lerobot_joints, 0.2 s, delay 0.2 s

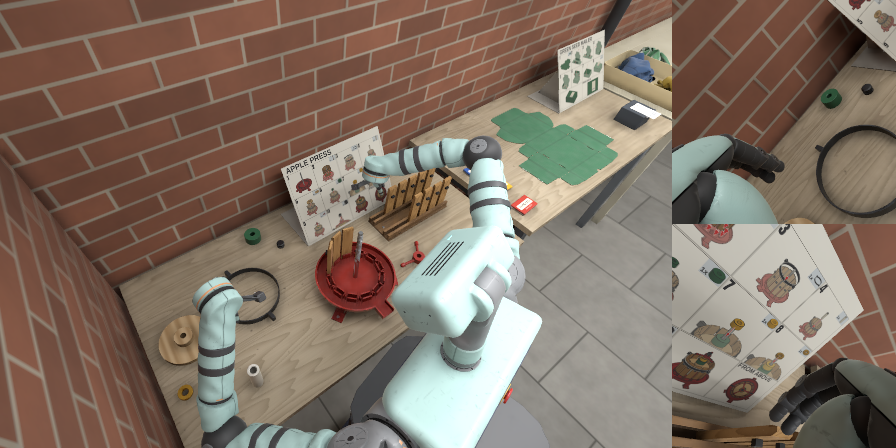R joints 117 77 -127 96 -133 86 -118, 528 -457 203, -23 -20 -95, 67 -74 -1, 25, tips 12 21 104, 18 58 105, 3 58 105. L joints 56 34 -9 112 97 -136 75, 528 168 270, -3 -4 -100, -94 34 1, 81, tips 13 10 103, 18 -89 104, 3 -90 105. Torso joints 220. Base. Camera 63 346 1092, 41 -50 -76, -75 -66 3
{"right_j1.pos": 117.0, "right_j2.pos": 77.3, "right_j3.pos": -126.5, "right_j4.pos": 96.2, "right_j5.pos": -133.4, "right_j6.pos": 85.7, "right_j7.pos": -117.7, "right_grip.pos": 31, "right_thumb_x.pos": 12.5, "right_thumb_y.pos": 20.7, "right_thumb_z.pos": 104.0, "right_index_x.pos": 18.1, "right_index_y.pos": 57.9, "right_index_z.pos": 104.9, "right_middle_x.pos": 3.3, "right_middle_y.pos": 57.9, "right_middle_z.pos": 105.0, "left_j1.pos": 55.6, "left_j2.pos": 34.3, "left_j3.pos": -9.1, "left_j4.pos": 111.9, "left_j5.pos": 97.4, "left_j6.pos": -136.1, "left_j7.pos": 75.4, "left_grip.pos": 100, "left_thumb_x.pos": 12.7, "left_thumb_y.pos": 10.3, "left_thumb_z.pos": 103.3, "left_index_x.pos": 17.8, "left_index_y.pos": -89.0, "left_index_z.pos": 104.3, "left_middle_x.pos": 3.5, "left_middle_y.pos": -89.5, "left_middle_z.pos": 105.2, "t1.pos": 220.4, "forward.pos": 0.0, "left.pos": 0.0, "turn_left.pos": 0.0}

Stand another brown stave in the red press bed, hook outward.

{"right_j1.pos": 112.2, "right_j2.pos": 92.6, "right_j3.pos": -125.3, "right_j4.pos": 96.4, "right_j5.pos": -131.8, "right_j6.pos": 54.1, "right_j7.pos": -139.7, "right_grip.pos": 31, "right_thumb_x.pos": 12.6, "right_thumb_y.pos": 19.9, "right_thumb_z.pos": 104.0, "right_index_x.pos": 18.1, "right_index_y.pos": 58.0, "right_index_z.pos": 104.9, "right_middle_x.pos": 3.3, "right_middle_y.pos": 57.6, "right_middle_z.pos": 105.0, "left_j1.pos": 55.6, "left_j2.pos": 34.3, "left_j3.pos": -9.1, "left_j4.pos": 111.8, "left_j5.pos": 97.3, "left_j6.pos": -136.1, "left_j7.pos": 75.3, "left_grip.pos": 100, "left_thumb_x.pos": 12.7, "left_thumb_y.pos": 10.3, "left_thumb_z.pos": 103.3, "left_index_x.pos": 17.8, "left_index_y.pos": -89.0, "left_index_z.pos": 104.3, "left_middle_x.pos": 3.5, "left_middle_y.pos": -89.5, "left_middle_z.pos": 105.2, "t1.pos": 220.4, "forward.pos": 0.0, "left.pos": -0.1, "turn_left.pos": 0.0}
